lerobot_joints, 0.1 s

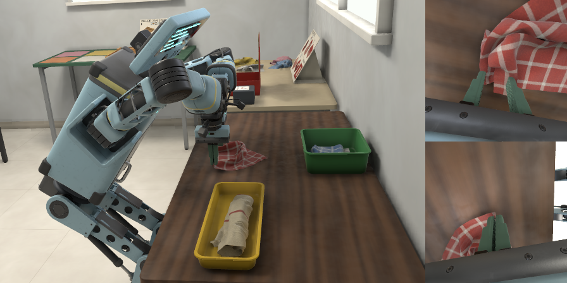R joints 164 30 -123 128 112 -62 172, 393 -123 42, 0 0 -100, -100 -1 0, 2. L joints 141 28 -98 123 100 -82 93, 396 76 39, 1 0 -100, -1 -100 0, 36. Torso joints 273. Base. Camera 592 -1517 645, -13 93 -35, 99 12 -6
{"right_j1.pos": 164.0, "right_j2.pos": 29.7, "right_j3.pos": -123.4, "right_j4.pos": 127.9, "right_j5.pos": 111.7, "right_j6.pos": -61.9, "right_j7.pos": 172.4, "right_grip.pos": 2, "left_j1.pos": 140.6, "left_j2.pos": 28.0, "left_j3.pos": -98.4, "left_j4.pos": 123.4, "left_j5.pos": 100.2, "left_j6.pos": -81.8, "left_j7.pos": 93.4, "left_grip.pos": 33, "t1.pos": 273.1, "forward.pos": 0.0, "left.pos": 0.0, "turn_left.pos": 0.0}

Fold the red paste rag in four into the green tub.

{"right_j1.pos": 163.5, "right_j2.pos": 29.5, "right_j3.pos": -123.7, "right_j4.pos": 127.8, "right_j5.pos": 111.3, "right_j6.pos": -61.5, "right_j7.pos": 172.6, "right_grip.pos": 3, "left_j1.pos": 139.7, "left_j2.pos": 25.7, "left_j3.pos": -98.9, "left_j4.pos": 123.2, "left_j5.pos": 99.2, "left_j6.pos": -80.8, "left_j7.pos": 95.5, "left_grip.pos": 33, "t1.pos": 276.4, "forward.pos": 0.0, "left.pos": 0.2, "turn_left.pos": 0.0}
